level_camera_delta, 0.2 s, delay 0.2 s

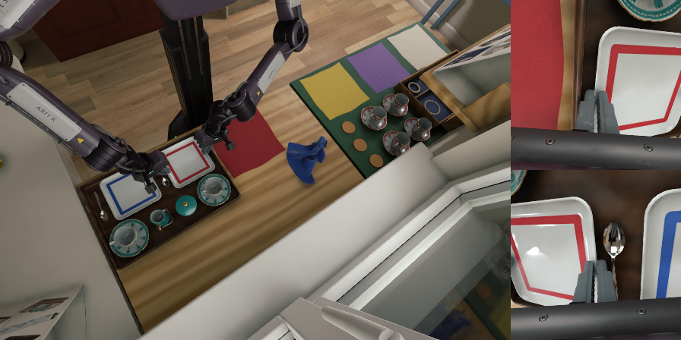R -228 859 305, 29 94 19, -78 35 -52, 4. L -92 860 396, -28 94 -19, -79 -34 -52, 4. Base. Camera 886, 11 93 35, 99 -12 0

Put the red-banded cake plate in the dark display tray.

R500503501498500504497 L500503500501500497515 B500500500
